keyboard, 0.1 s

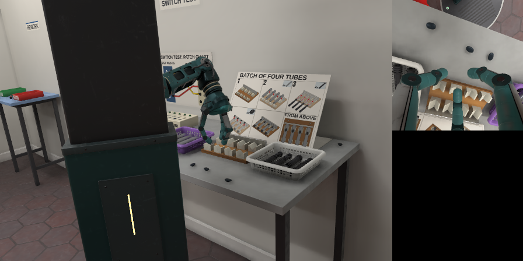R 48 354 1046, 0 100 0, -56 0 83, 42, tips 0 -29 153, 25 15 153, -25 15 153. Base. Camera 458, -2 29 96, 100 8 0

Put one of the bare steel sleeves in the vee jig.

B 0 0 2.5
